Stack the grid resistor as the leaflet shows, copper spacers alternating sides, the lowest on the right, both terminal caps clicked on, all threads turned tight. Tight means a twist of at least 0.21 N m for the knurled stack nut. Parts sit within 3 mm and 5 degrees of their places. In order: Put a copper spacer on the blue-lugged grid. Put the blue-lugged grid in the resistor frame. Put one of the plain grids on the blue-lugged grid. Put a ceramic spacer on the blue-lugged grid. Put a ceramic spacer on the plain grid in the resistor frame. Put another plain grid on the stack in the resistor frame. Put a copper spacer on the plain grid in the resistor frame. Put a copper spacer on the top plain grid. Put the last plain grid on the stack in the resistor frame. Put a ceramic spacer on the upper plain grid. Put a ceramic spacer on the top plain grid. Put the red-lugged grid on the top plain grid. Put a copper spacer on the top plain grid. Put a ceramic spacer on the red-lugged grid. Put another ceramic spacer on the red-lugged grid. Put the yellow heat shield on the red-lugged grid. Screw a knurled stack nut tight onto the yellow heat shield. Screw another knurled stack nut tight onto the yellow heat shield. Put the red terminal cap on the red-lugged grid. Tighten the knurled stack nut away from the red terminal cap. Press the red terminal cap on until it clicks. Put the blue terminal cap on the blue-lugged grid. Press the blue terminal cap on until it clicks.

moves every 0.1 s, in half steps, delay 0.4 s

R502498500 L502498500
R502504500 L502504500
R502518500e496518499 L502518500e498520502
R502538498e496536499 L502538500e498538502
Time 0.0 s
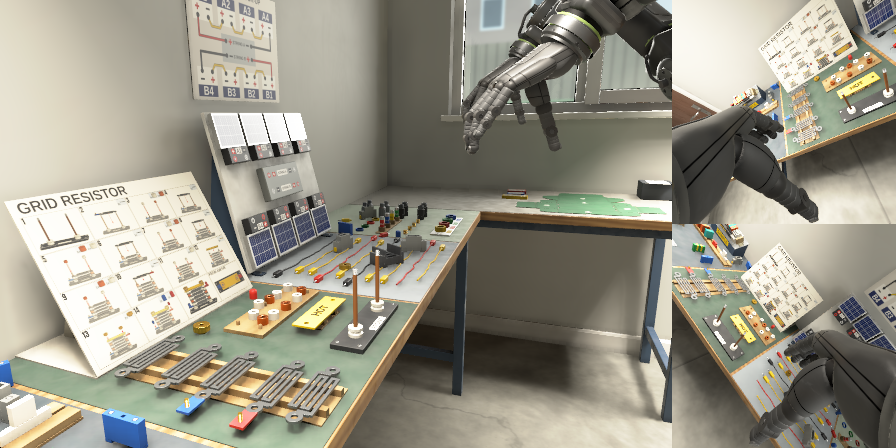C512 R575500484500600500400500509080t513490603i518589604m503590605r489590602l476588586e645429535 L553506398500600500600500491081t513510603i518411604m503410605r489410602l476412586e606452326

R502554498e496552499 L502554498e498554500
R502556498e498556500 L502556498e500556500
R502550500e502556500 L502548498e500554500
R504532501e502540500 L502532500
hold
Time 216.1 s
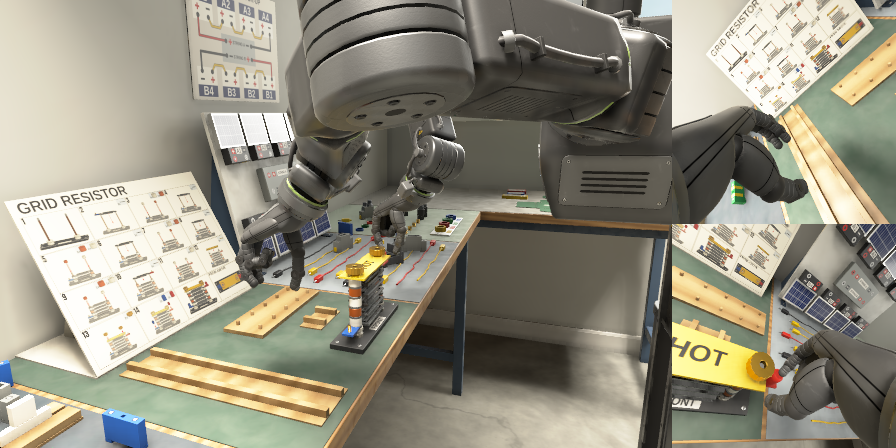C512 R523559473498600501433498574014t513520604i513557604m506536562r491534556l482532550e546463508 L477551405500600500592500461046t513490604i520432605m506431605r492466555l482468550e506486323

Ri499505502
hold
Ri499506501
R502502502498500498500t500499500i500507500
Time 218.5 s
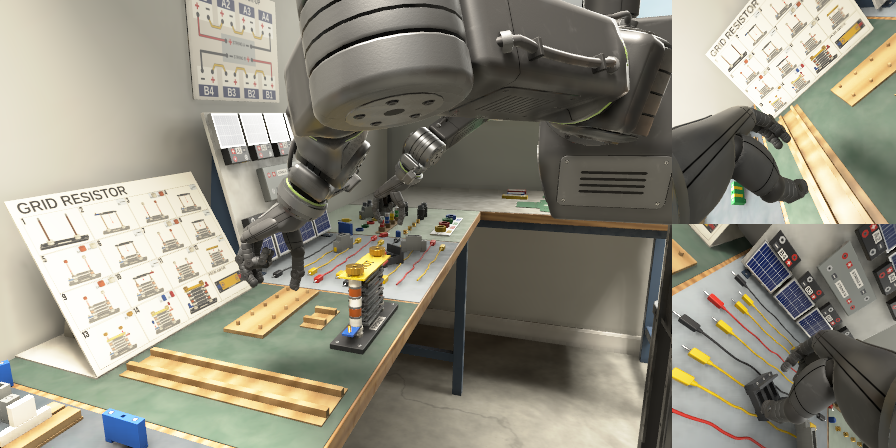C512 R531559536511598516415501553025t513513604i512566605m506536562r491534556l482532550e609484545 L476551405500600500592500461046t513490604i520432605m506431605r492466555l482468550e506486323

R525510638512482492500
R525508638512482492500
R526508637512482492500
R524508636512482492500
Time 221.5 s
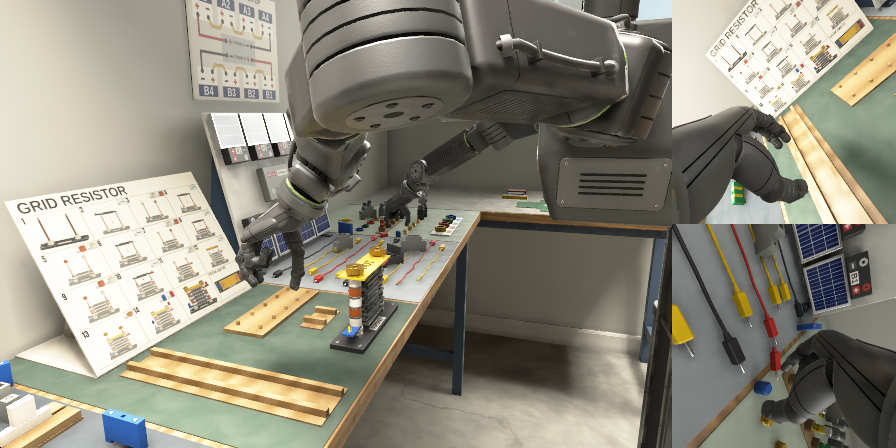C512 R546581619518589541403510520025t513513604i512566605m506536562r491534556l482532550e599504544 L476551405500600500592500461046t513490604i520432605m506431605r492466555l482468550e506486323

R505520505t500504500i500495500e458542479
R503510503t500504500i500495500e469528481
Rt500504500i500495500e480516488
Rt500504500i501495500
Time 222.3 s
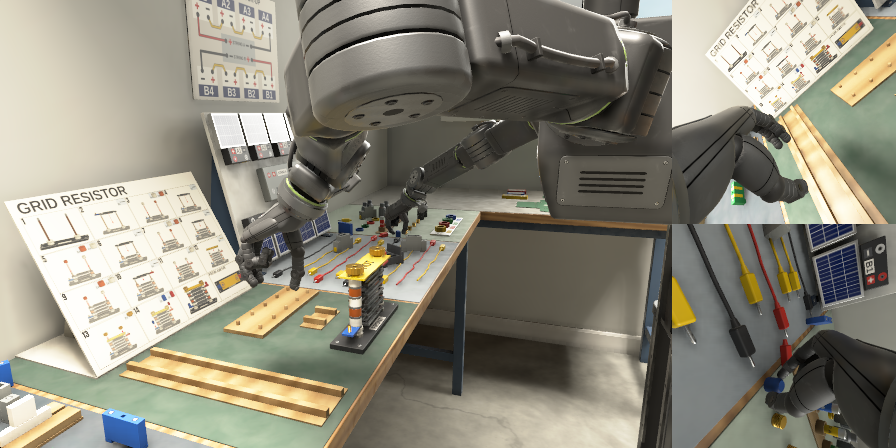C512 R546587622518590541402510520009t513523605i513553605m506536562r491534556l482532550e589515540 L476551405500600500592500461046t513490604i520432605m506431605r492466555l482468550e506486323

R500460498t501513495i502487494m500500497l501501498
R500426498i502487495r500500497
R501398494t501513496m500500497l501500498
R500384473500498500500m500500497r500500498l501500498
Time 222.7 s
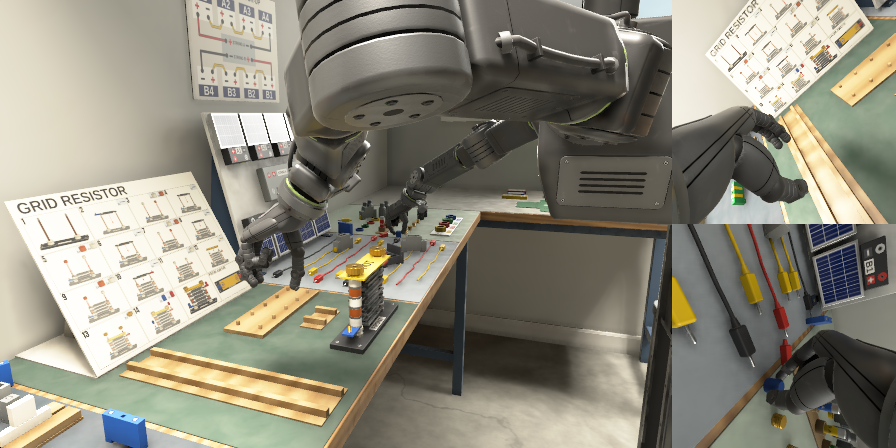C512 R546587622518589541403510520006t513525605i513551606m506536562r491534556l482532550e590515540 L476551405500600500592500461046t513490604i520432605m506431605r492466555l482468550e506486323

R497388448r500500498e589404515
R492410414500496502500m500500497r500500498l500500498
R485432388500496502500
R481448369500494502500m500500497r500500498l500500498
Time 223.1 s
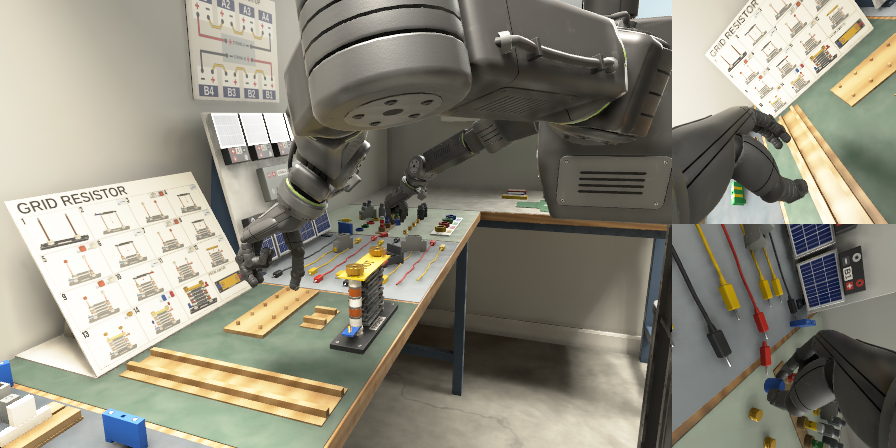C512 R546575622518589541403511520004t513526604i513550605m506536559r491534553l483533547e597506544 L476551405500600500592500461046t513490604i520432605m506431605r492466555l482468550e506486323

R477454362500494500500
R475456360500494500500
R475460360500494500500m500501499r500501498l500501499
R477464360500494500500
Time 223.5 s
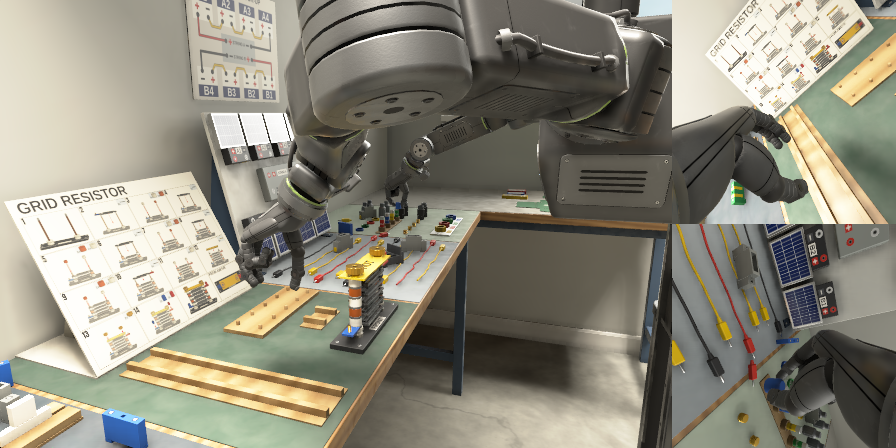C512 R545562612517589542402510518005t513526604i513550605m506537556r492534551l482533545e612493545 L476551405500600500592500461046t513490604i520432605m506431605r492466555l482468550e506486323

R477470360498492500500
R478474358498492500500
R478480358498492500500
R476486356
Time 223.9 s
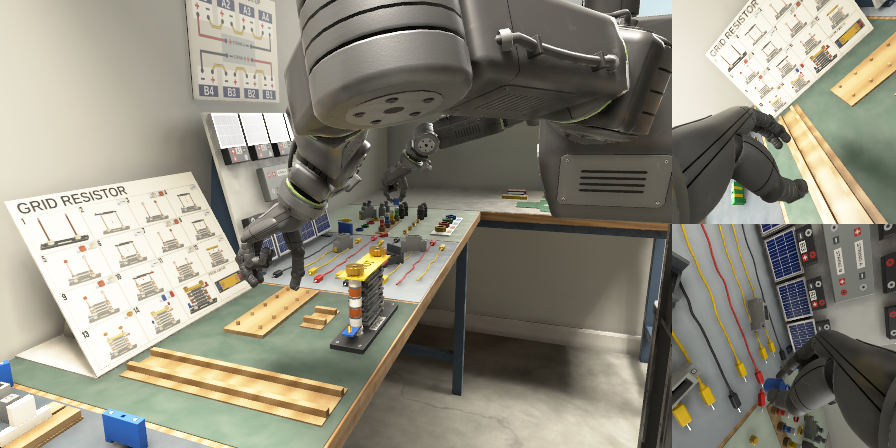C512 R540555587515589543402510514005t513526604i513550605m506537553r492534548l482534543e624492544 L476551405500600500592500461046t513490604i520432605m506431605r492466555l482468550e506486323

R476492356498494500500
R476494356498494498500e451486510 Le502500502
R476498356498492498500e436482513
R478498356e422478512
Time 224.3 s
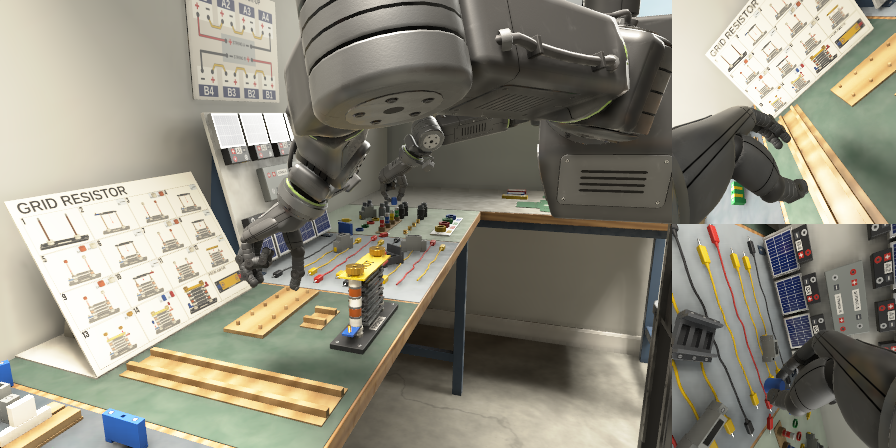C512 R536551567513589543401510511005t513526604i513550605m506537553r492535548l482534543e626492543 L476551405500600500592500461046t513490604i520432605m506431605r492466555l482468550e506486323

R478500356498494500500e408478509
R478500356498492500500e393476503
R478500356
R478500356500492500500
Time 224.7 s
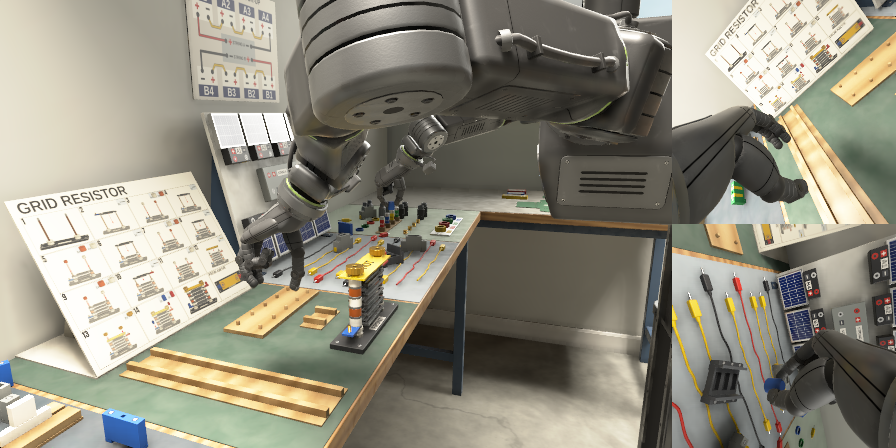C512 R532550544512589544401510507005t513526604i513550605m506537553r492535548l482534543e620491544 L476551405500600500592500461046t513490604i520432605m506431605r492466555l482468550e506486323

R476500356500494500500e352476476
R476498356498492500500e338458453
R478498356498494500500e331432431
R478498358500494500500e330418406
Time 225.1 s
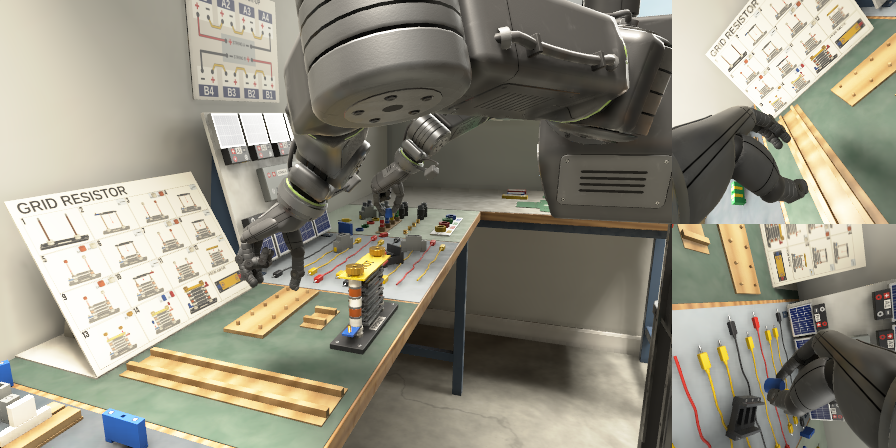C512 R528550521511589544401510504005t513526604i513550605m506537553r492535548l482534543e604487545 L476551405500600500592500461046t513490604i520432605m506431605r492466555l482468550e506486323

R479500358500494500500e339418383
R479498358500494500500e353424364
R479498358498492500500e374426346
R479498358498492500500e395426334
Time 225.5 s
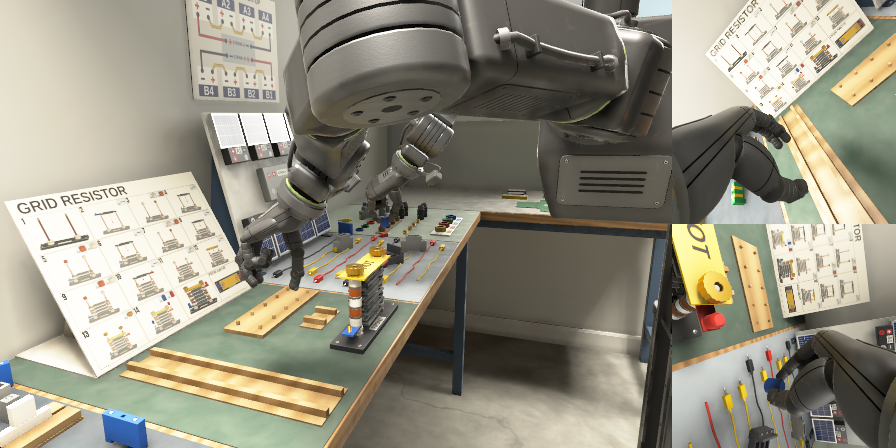C512 R523550497509589544401510500005t513526604i513550605m506537553r492535548l482534543e578481540 L476551405500600500592500461046t513490604i520432605m506431605r492466555l482468550e506486323

R479500358498492500500e416428320
R478500358500494500500e434452330
R478500356500494500500e441506365
R480500356498494500500e449542397
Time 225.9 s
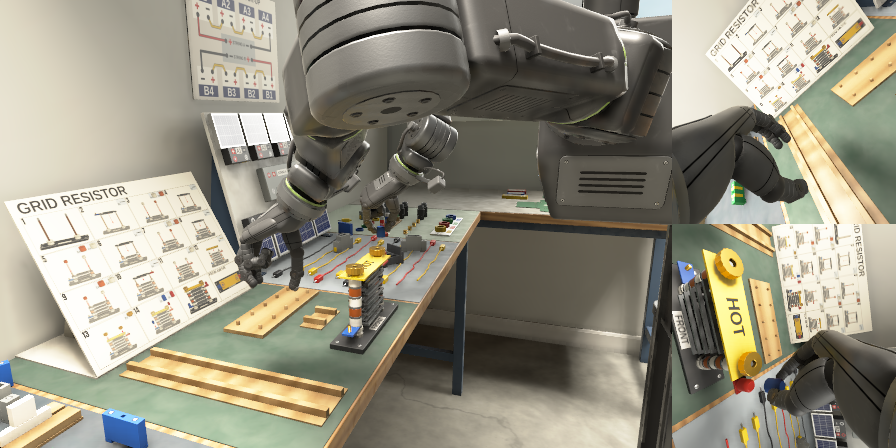C512 R518550471507589545401510496005t513526604i513550605m506537553r492535548l482534543e553468519 L476551405500600500592500461046t513490604i520432605m506431605r492466555l482468550e506486323

R481504361498492500500e455552404
R482526377498492502500e463552404
R484552394498492502500e468562409
R489586428498492502500e471586434
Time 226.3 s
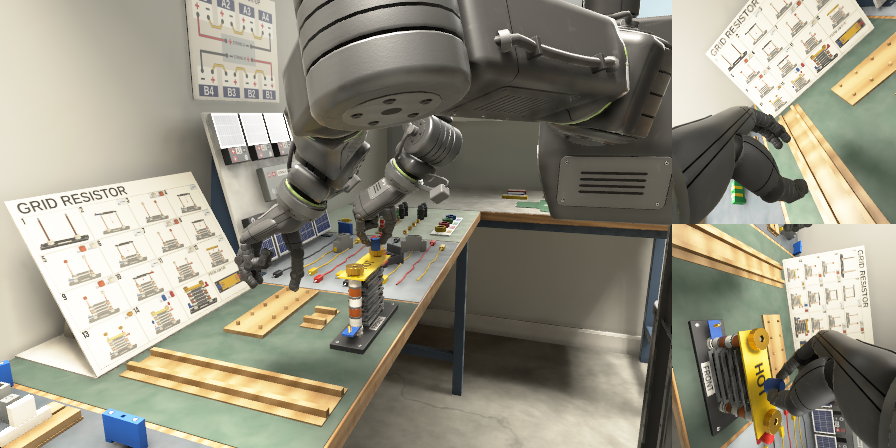C512 R514550451506589545401510493005t513526604i513550605m506537553r492535548l482534543e540459491 L476551405500600500592500461046t513490604i520432605m506431605r492466555l482468550e506486323

R489608465498492502500e475608466
R478606507e482608508
R463586537500494502500e491594543
R456554552e499576563
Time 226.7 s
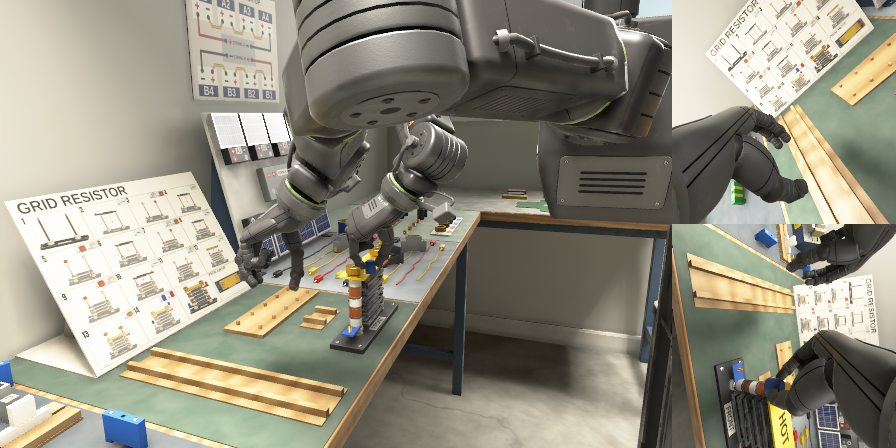C512 R510555428505589545401511489005t513526604i513550605m506537553r492535548l482534543e533468475 L476551405500600500592500461046t513490604i520432605m506431605r492466555l482468550e506486324

R459530548e503556560
R474512535e505532544
hold
hold
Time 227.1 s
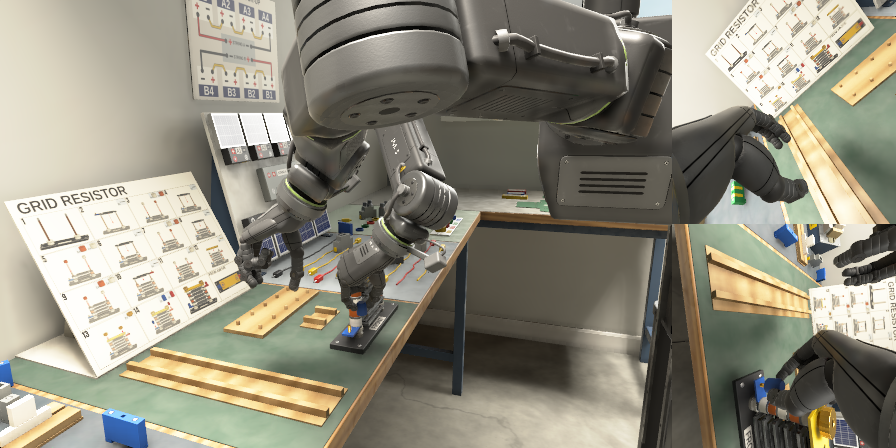C512 R506571428503589545402511486005t513526604i513550605m506537553r492535548l482534543e530484473 L476551405500600500592500461046t513490604i520432605m506431605r492466555l482468550e506486324

hold
hold
hold
hold
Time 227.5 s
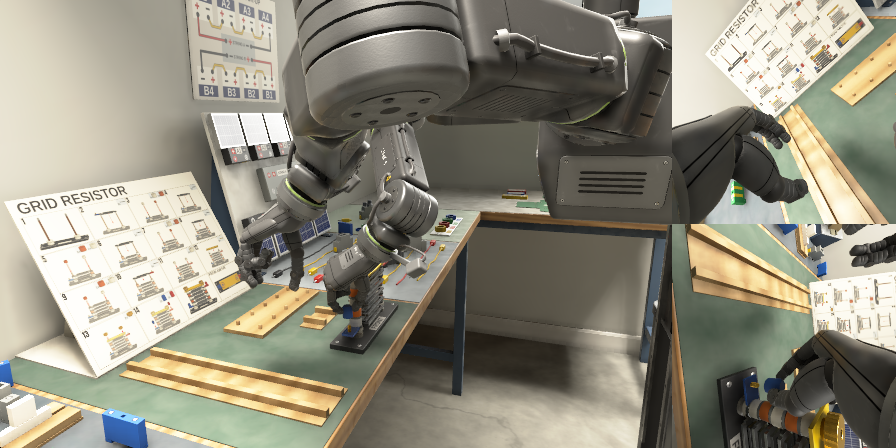C512 R501573433502589545402510485005t513526604i513550605m506537553r492535548l482534543e530491481 L476551405500600500592500461046t513490604i520432605m506431605r492466555l482468550e506486323

R502500502
R503500505
hold
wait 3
R504500501
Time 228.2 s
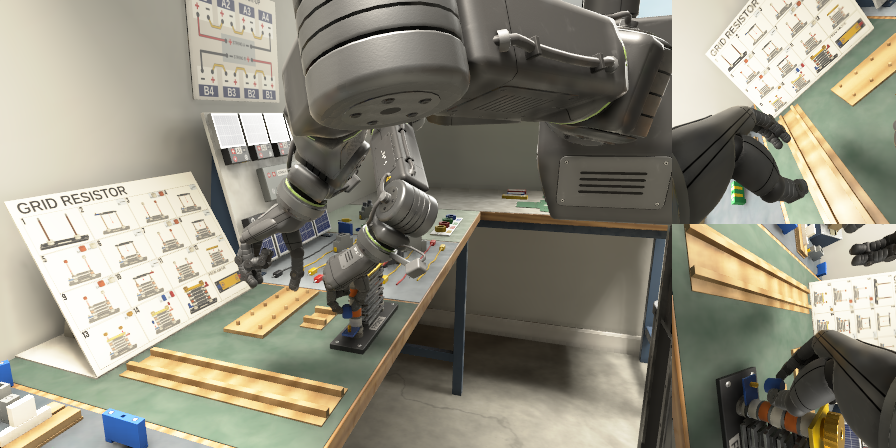C512 R501573433502589545402510485005t513526604i513550605m506537553r492535548l482534543e530491482 L476551405500600500592500461046t513490604i520432605m506431605r492466555l482468550e506486323

R506504499
R507508497
R507512497e500516500
R504512499e501520504
R504512501e501518504
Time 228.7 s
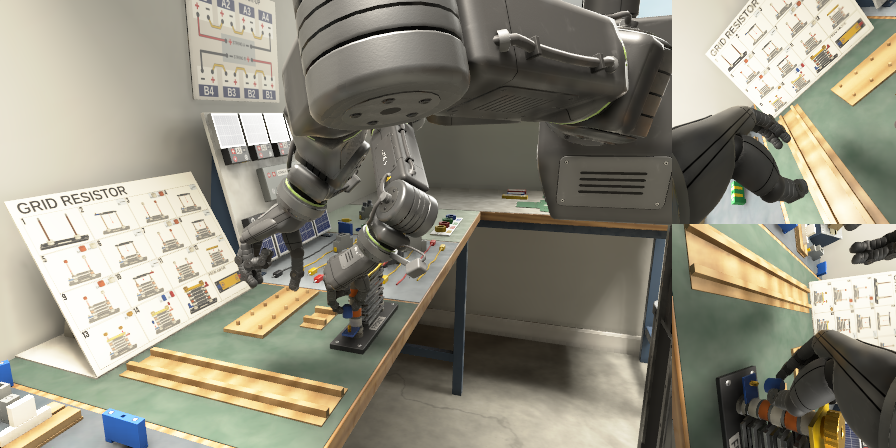C512 R502573434502589545402510485005t513526604i513550605m506537553r492535548l482534543e530491482 L476551405500600500592500461046t513490604i520432605m506431605r492466555l482468550e506486323

R504512501
R504512501
R504512501
R502510500
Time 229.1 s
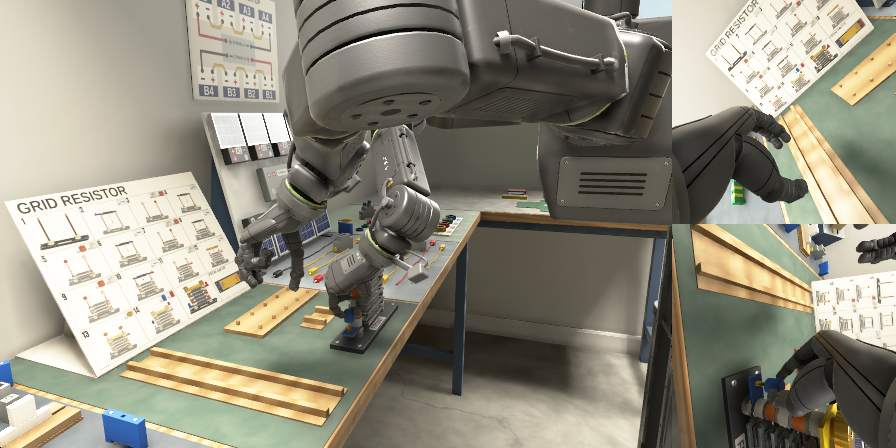C512 R502575433502589545402510485005t513526604i513550605m506537553r492535548l482534543e530493482 L476551405500600500592500461046t513490604i520432605m506431605r492466555l482468550e506486323

R502510502
R502512502
R502512502
R502508500e502516502
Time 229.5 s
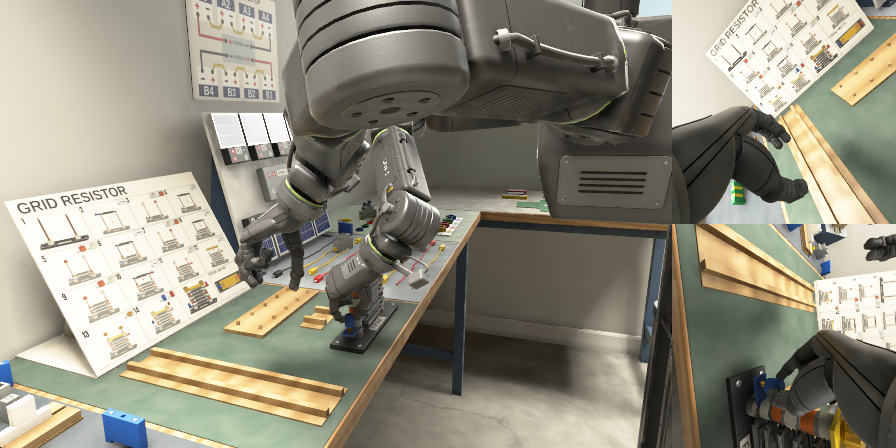C512 R502578433502589545402510485005t513526604i513550605m506537553r492535548l482534543e530495482 L476551405500600500592500461046t513490604i520432605m506431605r492466555l482468550e506486323

hold
hold
hold
Rt502512497i502488496r500501499l500501500 Lt500499500i500501500
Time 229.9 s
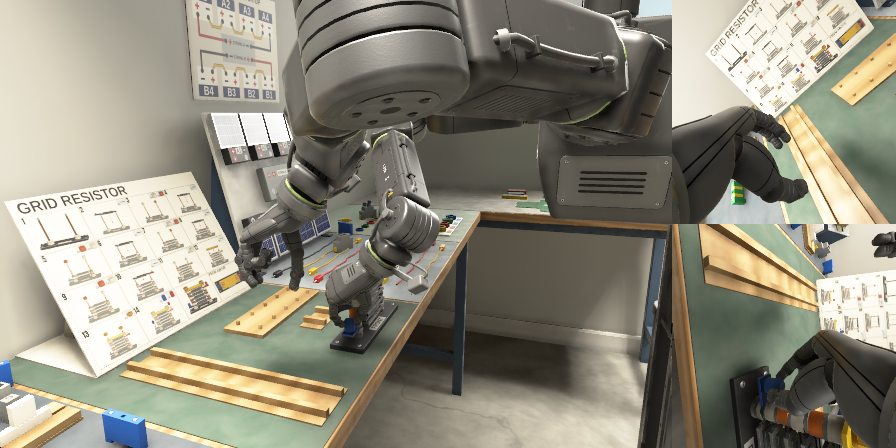C512 R502580433502589545402510485005t513526604i513550605m506537553r492535548l482534543e530497481 L476551405500600500592500461046t513490604i520432605m506431605r492466555l482468550e506486323

Rt501506499i501494499 Lt500494500i500505500m500506500
Rt500500499i500501500r500499500l500499500 Lm500510500
Rt500499500r500499501l500499500 Li500505500m500505500
R502498500t500499500i500502500 Lt500496500i500504500m500505500
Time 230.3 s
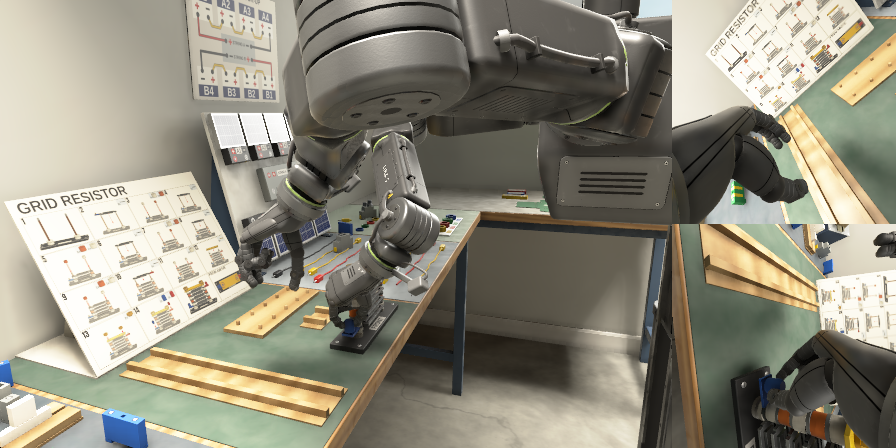C512 R502580433502589545402510485005t513526604i513550605m506537553r492535548l482534543e530498482 L476551405500600500592500461046t513490604i520432605m506431605r492466555l482468550e506486323

R504486493t500498500i500502500e498488491 Li500504500
R508474483t500497500i500503500e495472476 Lt500497500i500503500
R526464463t500491500i500510500m500499504r500500502l500500501e491450455 Lt499500500i500499500
R544460450498500500500t500490500i499512500m500500505r500499503l501499504e493438437 Lt500491499i499503500m499505499r500500499l500499499
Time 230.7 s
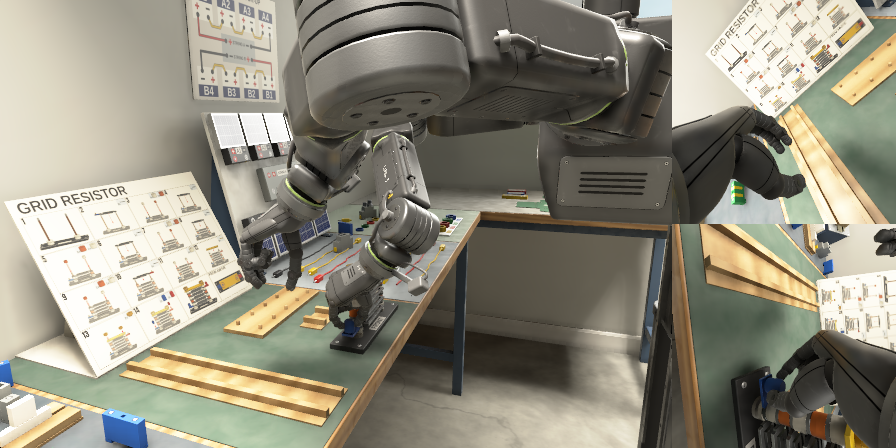C512 R502580433502589545402510485007t513524604i513552605m506537553r492534548l482534543e530498482 L476551405500600500592500461035t513485604i520437605m506439605r492466555l482468550e506486323

R551444462496504501500m500500505e498422453 Lt500499500i500501500m499500500r499500500l500499500
R548426488491508502500m499500505r500501504e504414480 L505500503t501494499i500503500m500503499
R534402524487512503500r500501503e514404532 L517510514502500498500t500502501i500500501m500498501
R521386554483514502500m500500503r500500504l500500501e525402573 L534522530504500499500
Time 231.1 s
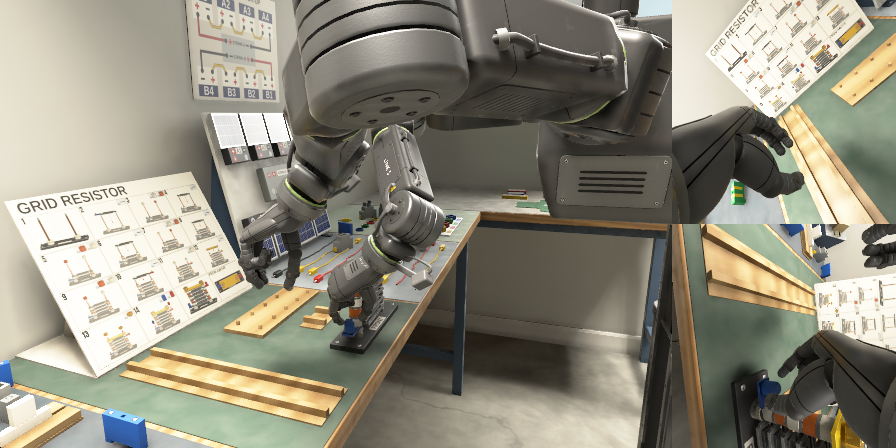C512 R504576429502589545402510485016t513518604i513559605m506537555r492534549l481534544e530494479 L476551405500600500592500461029t513482604i520440605m506442605r492466555l482468550e506486323

R511382580481518504500l500500501e538404607 L557542549509500498500i500499500l500501500
R507388600481518504500m500500501l500500501e557392613 L574556565511500496500m500499500
R509412619478520506500l500500501e574388610 L588566576513500495500
R510438633478520506500l500500501e586408621 L595572580516500493500
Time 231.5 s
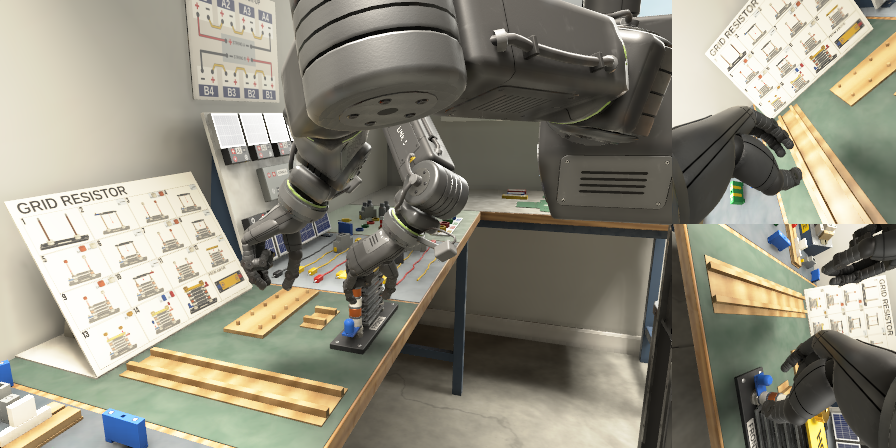C512 R511564427503592540401508489025t513513604i512565605m505537561r492535553l482533547e530481474 L477552406500600500592500461023t513478604i520442606m505443605r491466555l482467550e506486324

R512470644478520506500l500500502e590452634 L595570580516500493500
R511492650481520504500e594500653 L590568575516500493500
R512508652481518504500 L576556564513500495500
R512516652481518504500e618554654 L559542550
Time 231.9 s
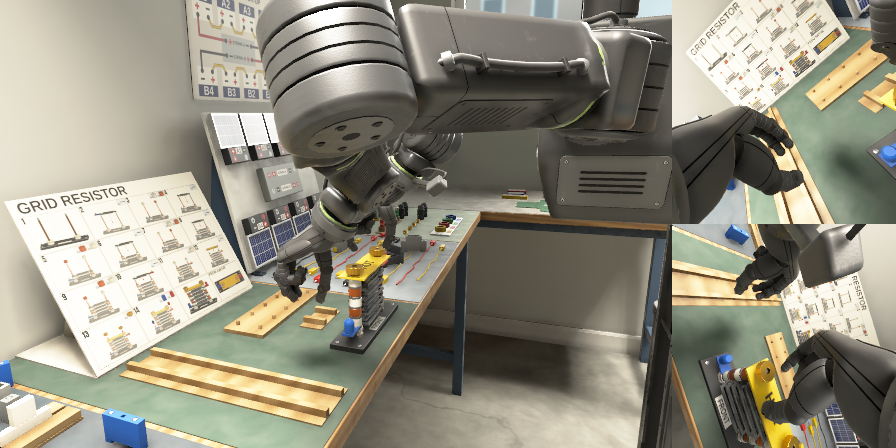C512 R512548443503596529400504498026t513513604i512565605m505537562r492534556l482533548e538464491 L489561416502600506592500461026t513480605i520441605m505442605r491466555l482468550e500490332

R513518650480518506500e636578648 L537524528
R513518648482518506500e654600638 L520510512502500498500
R513518646482518506500e662610613 L507502504
R513518640485516505500e656602583
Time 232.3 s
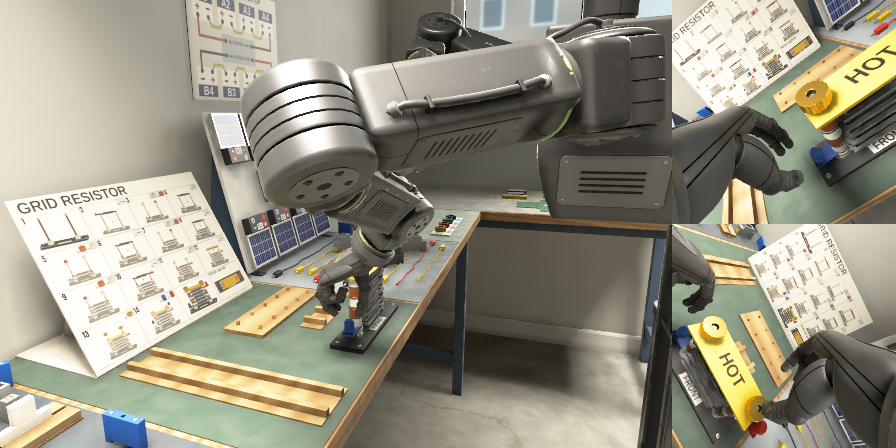C512 R513546464503598518400502507026t513513604i512565605m505537562r492534556l482533550e553459515 L501571427506599513592500461026t513480605i520441605m505442605r491466555l482468550e494501346

R511516619487514503500e624576549
R509512590491510502500 L500500498
R505506552
R501500523498504502500
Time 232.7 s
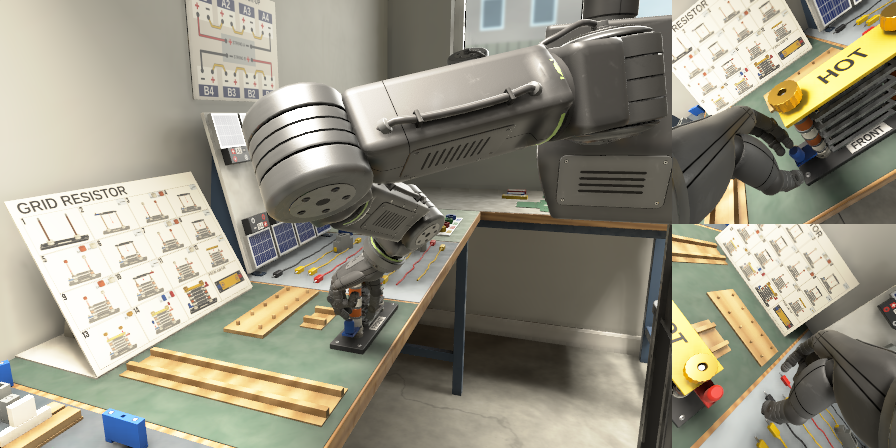C512 R515549487501600507401500516026t513513604i512565605m505537562r492534556l482533550e577473538 L506574431507599516592500462026t513480605i520441605m505442605r491466555l482468550e493505351

hold
hold
hold
hold
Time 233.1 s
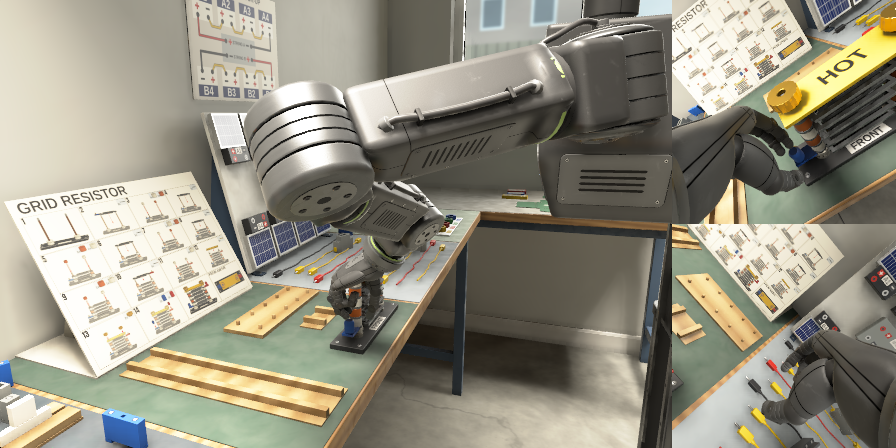C512 R516551504500600500403500522026t513513604i512565605m505537562r492534556l482533550e595483544 L506574431507599516592500461026t513480605i520441605m505442605r491466555l482468550e493505351

hold
R501498496
hold
hold
R501500496
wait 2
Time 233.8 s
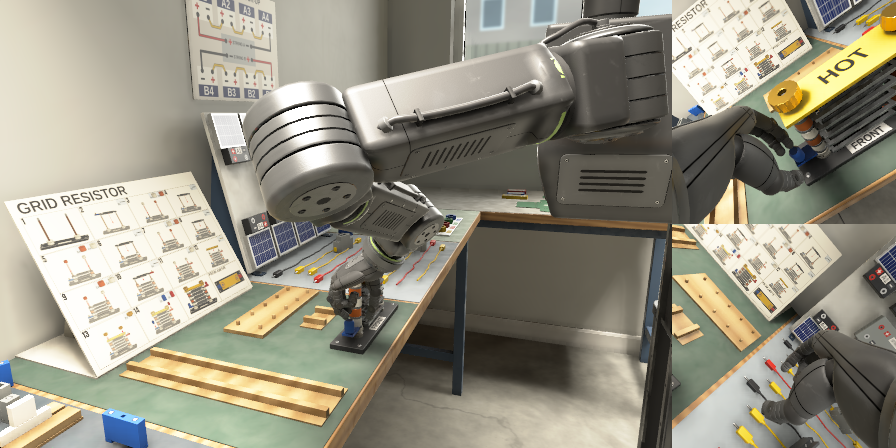C512 R516551505500600500403500523026t513513604i512565605m505537562r492534556l482533550e596483544 L506574431507599516592500461026t513480605i520441605m505442605r491466555l482468550e493505351

R502498498
R502498498
L503504497
L501508496
L501512496
